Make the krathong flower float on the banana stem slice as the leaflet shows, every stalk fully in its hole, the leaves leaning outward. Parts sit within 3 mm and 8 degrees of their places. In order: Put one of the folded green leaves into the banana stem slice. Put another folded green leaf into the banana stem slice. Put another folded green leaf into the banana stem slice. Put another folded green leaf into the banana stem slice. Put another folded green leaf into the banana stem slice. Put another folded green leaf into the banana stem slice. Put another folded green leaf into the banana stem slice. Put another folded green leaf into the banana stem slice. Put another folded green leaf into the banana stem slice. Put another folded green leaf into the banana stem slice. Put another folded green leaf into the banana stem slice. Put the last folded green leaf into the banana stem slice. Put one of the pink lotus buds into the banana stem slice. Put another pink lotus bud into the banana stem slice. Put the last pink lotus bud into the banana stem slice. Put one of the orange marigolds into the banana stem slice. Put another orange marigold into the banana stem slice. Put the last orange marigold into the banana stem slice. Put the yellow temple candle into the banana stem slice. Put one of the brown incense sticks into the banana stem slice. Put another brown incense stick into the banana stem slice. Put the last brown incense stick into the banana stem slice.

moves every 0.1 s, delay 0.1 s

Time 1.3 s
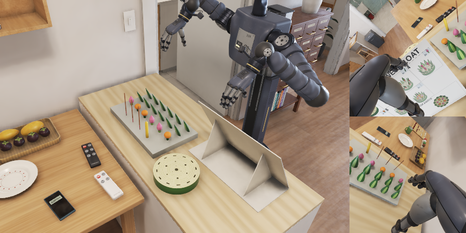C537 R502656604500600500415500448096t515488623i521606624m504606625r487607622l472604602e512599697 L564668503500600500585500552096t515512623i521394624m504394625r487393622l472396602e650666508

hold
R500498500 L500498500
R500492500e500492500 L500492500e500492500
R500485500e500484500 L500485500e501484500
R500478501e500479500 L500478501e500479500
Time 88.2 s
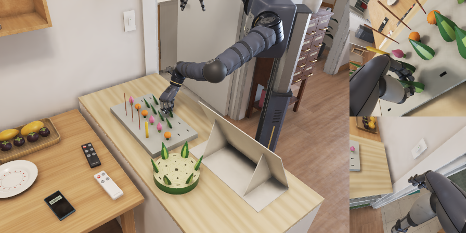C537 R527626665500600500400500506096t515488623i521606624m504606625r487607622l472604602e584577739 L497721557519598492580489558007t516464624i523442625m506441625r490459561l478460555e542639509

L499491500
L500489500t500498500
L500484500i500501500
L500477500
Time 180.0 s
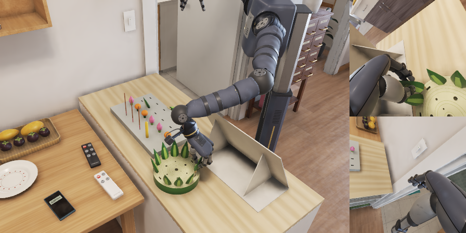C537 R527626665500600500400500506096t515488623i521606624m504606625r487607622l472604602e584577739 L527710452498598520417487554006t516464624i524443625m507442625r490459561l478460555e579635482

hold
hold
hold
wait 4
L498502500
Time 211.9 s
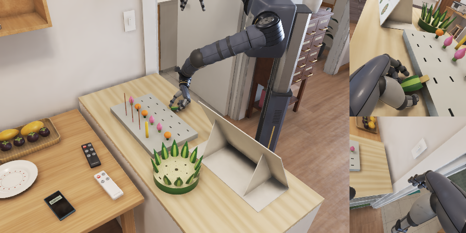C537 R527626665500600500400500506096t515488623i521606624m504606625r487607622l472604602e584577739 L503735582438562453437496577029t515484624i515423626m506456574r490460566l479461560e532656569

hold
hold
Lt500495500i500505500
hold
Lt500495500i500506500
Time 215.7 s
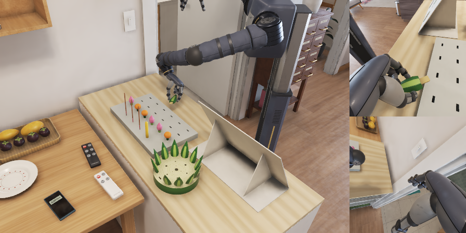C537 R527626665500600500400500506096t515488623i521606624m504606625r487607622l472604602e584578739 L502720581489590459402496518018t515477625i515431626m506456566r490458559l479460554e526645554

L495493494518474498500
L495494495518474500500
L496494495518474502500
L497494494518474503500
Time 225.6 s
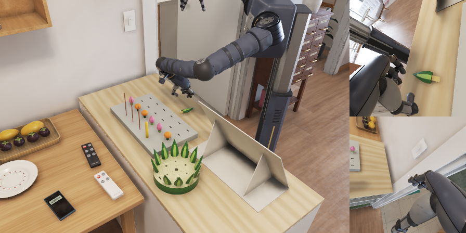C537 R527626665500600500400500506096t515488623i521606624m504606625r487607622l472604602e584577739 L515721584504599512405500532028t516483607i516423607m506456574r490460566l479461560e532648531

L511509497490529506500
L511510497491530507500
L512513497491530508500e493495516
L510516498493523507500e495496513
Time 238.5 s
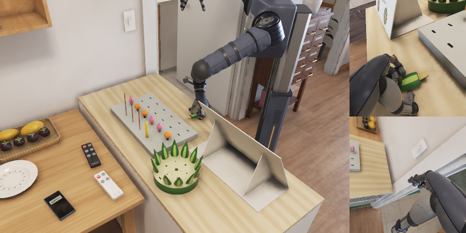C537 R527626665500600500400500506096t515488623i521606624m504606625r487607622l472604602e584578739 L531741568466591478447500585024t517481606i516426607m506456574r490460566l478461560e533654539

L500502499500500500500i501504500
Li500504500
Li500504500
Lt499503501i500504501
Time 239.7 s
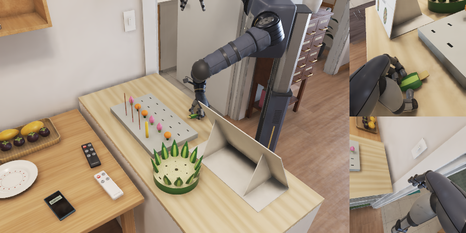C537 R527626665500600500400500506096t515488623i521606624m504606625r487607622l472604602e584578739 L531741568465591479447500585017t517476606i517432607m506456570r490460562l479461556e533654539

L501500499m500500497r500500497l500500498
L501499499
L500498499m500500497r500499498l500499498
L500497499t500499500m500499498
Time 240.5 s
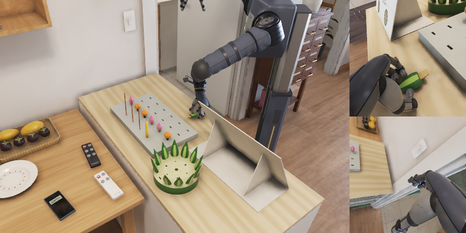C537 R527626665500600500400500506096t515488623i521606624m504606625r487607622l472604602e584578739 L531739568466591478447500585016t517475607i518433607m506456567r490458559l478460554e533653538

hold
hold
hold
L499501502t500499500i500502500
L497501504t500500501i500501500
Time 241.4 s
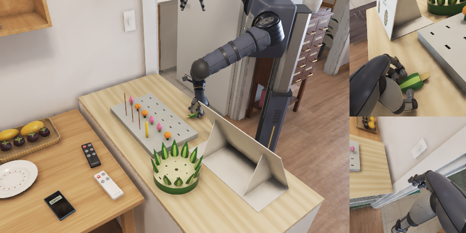C537 R527626665500600500400500506096t515488623i521606624m504606625r487607622l472604602e584578739 L530739569466591478447500585019t517477607i518430607m506456567r490458560l478460554e532653540

L497497504i499499500m500500505r500501504
L497497504m500500505r500501504
L497496504m500500504r500502503l500500502
L497495504r500500502
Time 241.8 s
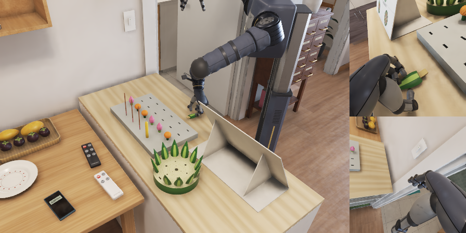C537 R527626665500600500400500506096t515488623i521606624m504606625r487607622l472604602e584578739 L528737571466591478447500585020t517478607i517429607m506456572r490459563l478460556e531652541

Lr500500502
Lm500500501l501500501
L500500500l501500501
hold
L500500500501500499500
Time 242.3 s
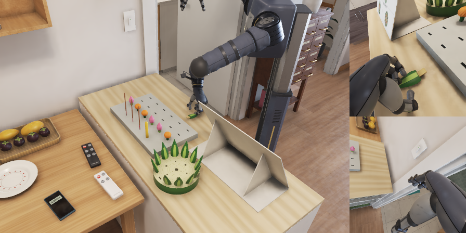C537 R527626665500600500400500506096t515488623i521606624m504606625r487607622l472604602e584578739 L528736572466591478447500585020t517478607i517429607m506456574r490460566l478460558e531652541

L500500498504499495500l500501501
L499501495506497491500
L499501493508496488500
L499502492509496487500
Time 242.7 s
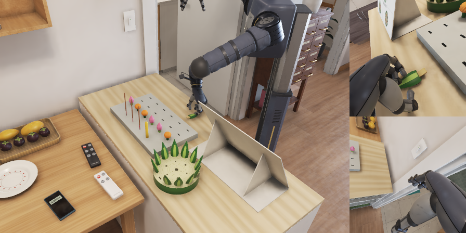C537 R527626665500600500400500506096t515488623i521606624m504606625r487607622l472604602e584578739 L528737571475595483445500583020t517478607i517429607m506456574r490460566l478461559e532650536

L499502492510497486500
L500502492510497486500
L500502494508497489500
L500503496505498492500
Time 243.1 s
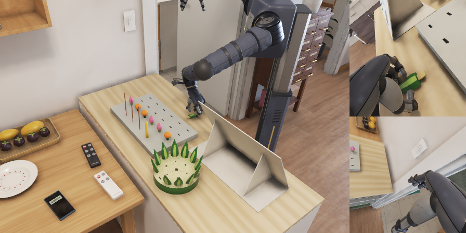C537 R527626665500600500400500506096t515488623i521606624m504606625r487607622l472604602e584578739 L528737568495600497440500580020t517478607i517429607m506456574r490460566l478461559e534649528

L500502498503499496500
hold
hold
hold
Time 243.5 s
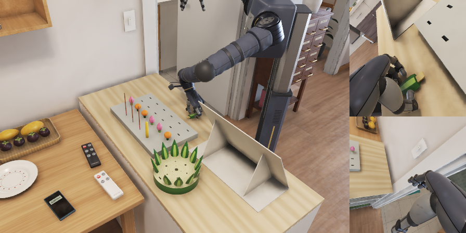C537 R527626665500600500400500506096t515488623i521606624m504606625r487607622l472604602e584578739 L528738568500600500439500579020t517478607i517429607m506456574r490460566l478461559e535649527

L500502499
L500505499499500500500
L501506499
L501505500
L500503500
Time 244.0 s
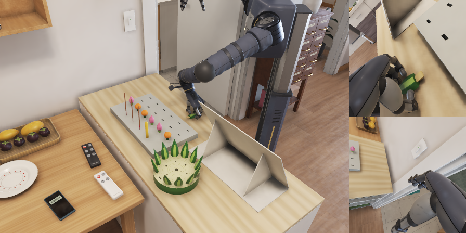C537 R527626665500600500400500506096t515488623i521606624m504606625r487607622l472604602e584578739 L529740567500600500439500579020t517478607i517429607m506456574r490460566l478461559e535650528

L500503500
hold
hold
Lt499500499
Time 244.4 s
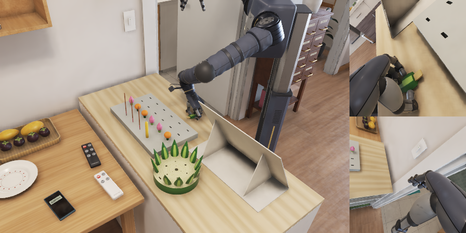C537 R527626665500600500400500506096t515488623i521606624m504606625r487607622l472604602e584578739 L529741567500600500439500579020t517478607i517429607m506456574r490460566l478461559e535650528

hold
hold
hold
L500501500
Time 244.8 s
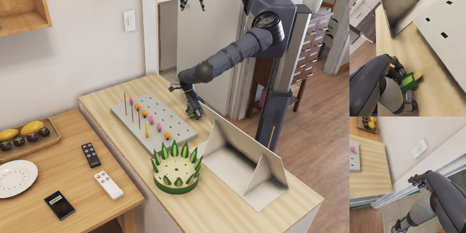C537 R527626665500600500400500506096t515488623i521606624m504606625r487607622l472604602e584578739 L529741567500600500439500579020t516478606i517429607m506456574r490460566l478461559e535650528

hold
L500501500
hold
L500501500
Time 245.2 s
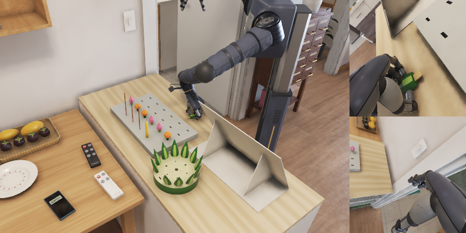C537 R527626665500600500400500506096t515488623i521606624m504606625r487607622l472604602e584578739 L529741567500600499439500579020t516478606i517429607m506456574r490460566l478461559e535651528

Li500499501
hold
Lt501496501i500503501
Li500504501
Lt500500501
Lt500499499i500501499m500500499l501500500
Lt500497498i501503498m500500497r500500497l501500498
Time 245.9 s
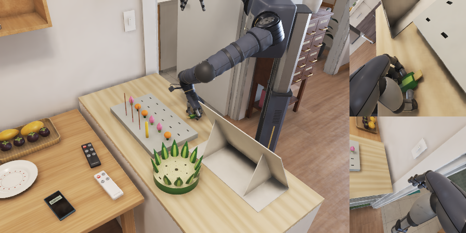C537 R527626665500600500400500506096t515488623i521606624m504606625r487607622l472604602e584578739 L529741567500600499439500579019t517478607i517430608m506456574r490460566l478461559e535651528

hold
L500500500t500496499i500504499m500500497r500500497l501500497
L500499500i500504500m500500497r500500497
L500498500m500500497l501499498
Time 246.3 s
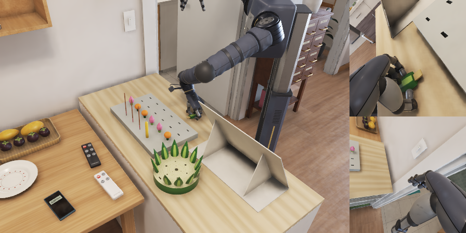C537 R527626665500600500400500506096t515488623i521606624m504606625r487607622l472604602e584578739 L529741567500600500439500579018t517476606i517430607m506456570r490460562l479461556e535651528

L500496500m500500497r500500497l500500498e498495500
L500495500
L500494500m500500497r500499497l500500498
L500493500
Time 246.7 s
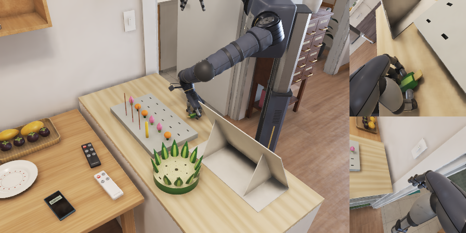C537 R527626665500600500400500506096t515488623i521606624m504606625r487607622l472604602e584577739 L529739567500600500439500579018t517476606i517430608m506456567r490460560l479461554e534649528

L500495500m500499498l500499499
L500498500t500498500i500502499r500499500l500499500
Lm500500501r500499501
Lm500501502l500500501
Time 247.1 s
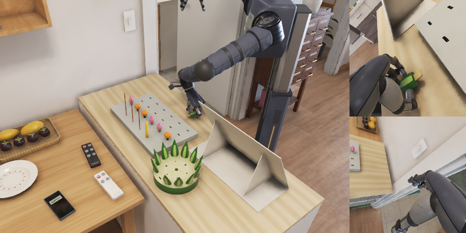C537 R527626665500600500400500506096t515488623i521606624m504606625r487607622l472604602e584577739 L529738567500600500439500579019t517476607i517430608m506455565r490458559l478459553e534648528

L500499500r500500501
L500492502500497499500
L499485504500493499500
L497482509501485500500
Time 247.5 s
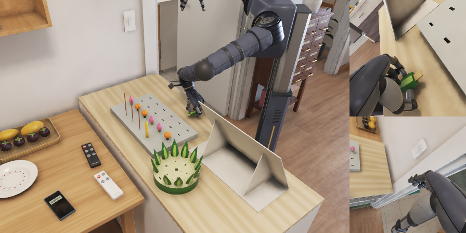C537 R527626665500600500400500506096t515488623i521606624m504606625r487607622l472604602e584577739 L528735568501600500435501576018t517477607i517430608m506456567r490458560l478460554e534647527

L495483514501477500500
L494487515501472499500
L494491515502469498500
L494493515503469498500e503502495
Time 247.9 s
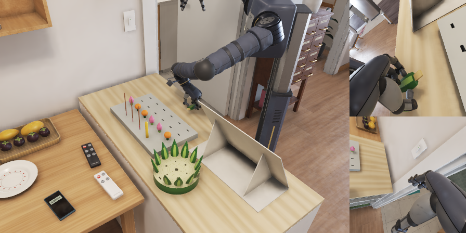C537 R527626665500600500400500506096t515488623i521606624m504606625r487607622l472604602e584577739 L526729575501600502411500546018t517477607i517430608m506456567r490458560l478460554e535647526

L495495515503469499500e503501494
L495495516503469499500t500497499i500503499m500500501l501500501
L495496516504469499500
L495497516505470500500i501504499m500499500l501500500
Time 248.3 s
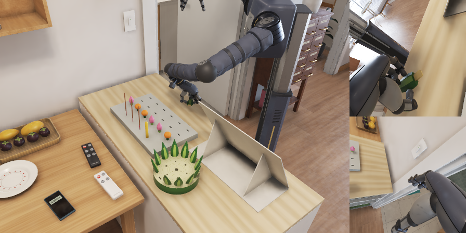C537 R527626665500600500400500506096t515488623i521606624m504606625r487607622l472604602e584578739 L524727582501600507400501501018t516477607i517430608m506456568r490458560l479460554e537649523

L495498515505470501500t501496499m500500499r500500499
L493497514505469501500m500500498l500499499e511502484
L490497513506469501500t501495499m500500498r500499498l500499498e511501483
L487498510506470502500i500504499
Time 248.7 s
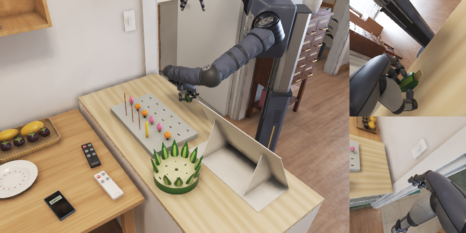C537 R527626665500600500400500506096t515488623i521606624m504606625r487607622l472604602e584578739 L520726588495599513410501457018t517476607i517430608m506456566r490458559l479459553e541650516

L486499507505470503500m500499499
L485498505505470504500
L485498504505470505500
L485499503504470506500e515497482
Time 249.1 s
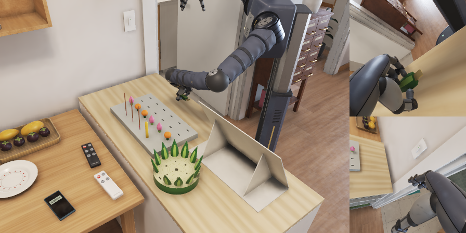C537 R527626665500600500400500506096t515488623i521606624m504606625r487607622l472604602e584578739 L513725591484598515438502422018t517476607i517430608m506455565r490458558l479459552e548651509

L485499503504470506500e513495484
L484500503503470507500
L484500503502470507500
L486500504502472507500
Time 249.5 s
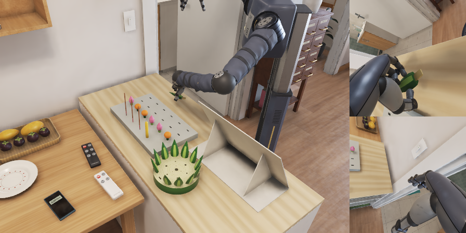C537 R527626665500600500400500506096t515488623i521606624m504606625r487607622l472604602e584577739 L506725592470595508478501403018t517476607i517430608m506455565r490458558l479459552e552649504

L488500504502475507500
L489501505501476507500e518528502
L487502505500474508500e523541508
L485503504499472508500e523544515
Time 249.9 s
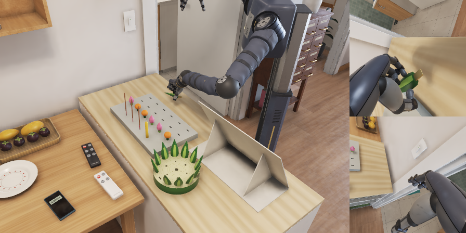C537 R527626665500600500400500506096t515488623i521606624m504606625r487607622l472604602e584577739 L500725593460592496515503401018t517476607i517430608m506455565r490458558l479459552e558659504

L483503504498471509500e519544523
L482507505497471509500
L481514505496473508500
L483519504496479506500
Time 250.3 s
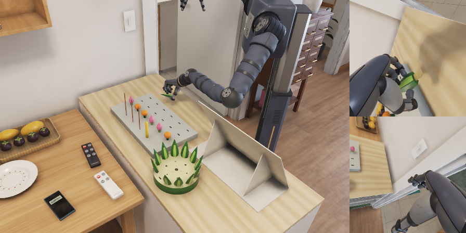C537 R527626665500600500400500506096t515488623i521606624m504606625r487607622l472604602e584578739 L492728594456587476553504415018t517476607i517430608m506455565r490458558l479459552e564676516

L491521502497489503500
L497518500
L500511500t500497499
L501504500500500501500t499498499i500503499
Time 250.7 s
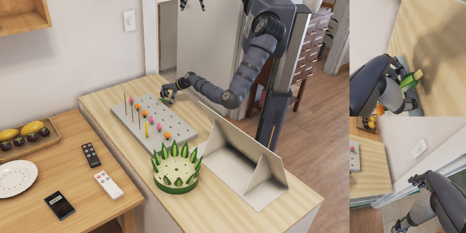C537 R527626665500600500400500506096t515488623i521606624m504606625r487607622l472604602e584578739 L489735594456585470561503421018t517476607i517430608m506455565r490458558l479459552e566681522

Lm500501502r500501501l500501501
Lr500501502l500501502
Lm500501502
hold
L500502500
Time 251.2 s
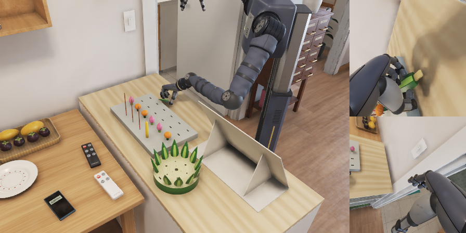C537 R527626665500600500400500506096t515488623i521606624m504606625r487607622l472604602e584578739 L490735595456585470561504421018t516476607i517430608m506456567r490459560l478460554e566681522

L500504500499499500500
L500505500
L500504500
L500502500
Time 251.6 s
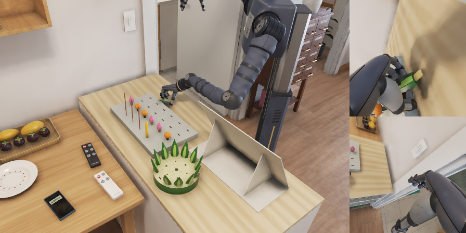C537 R527626665500600500400500506096t515488623i521606624m504606625r487607622l472604602e584578739 L490737594456584469561503421018t516476607i517430608m506456567r490459560l478460554e567682523

L500501500
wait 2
Lm500500501
Lt500499500i500501500
L500500500t500501500i500499500m500500499
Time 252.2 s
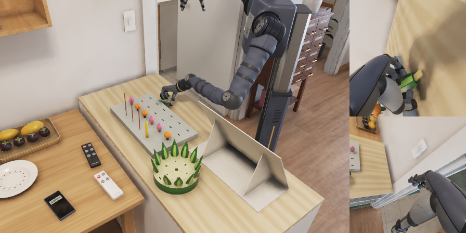C537 R527626665500600500400500506096t515488623i521606624m504606625r487607622l472604602e584578739 L490737595456584469561503421018t516476607i517430608m506456568r490459560l478460554e567682523

Lt500502500i500498500m500500499
Lt500504500i500497500
Lt499505500i499496499
Lt498509504i498490504m500500503r500500502l500500502
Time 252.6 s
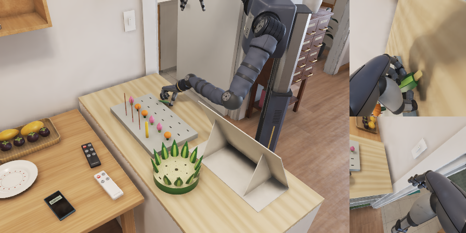C537 R527626665500600500400500506096t515488623i521606624m504606625r487607622l472604602e584578739 L490737595456584469561503421022t516479607i517428608m506456567r490459560l478460554e567682523

Lt499511509i499491508m500500505r500500503l500501504
Li499492508m500500506r500500503
Li500496504l501501503
Lt499501501r500500502
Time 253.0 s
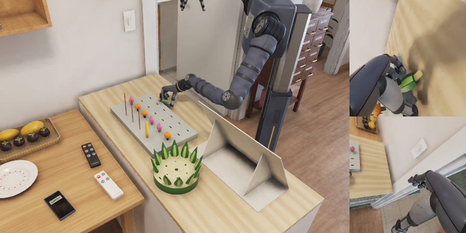C537 R527626665500600500400500506096t515488623i521606624m504606625r487607622l472604602e584578739 L490738595456584469561503421039t515491615i515417616m506457572r490459563l478461558e567682523

Lt500499500m500500501
Lt500499500r500500502l500500501
L501498501r500501501
L502496502500499499500r500501501
L502493501504500494500r500501501
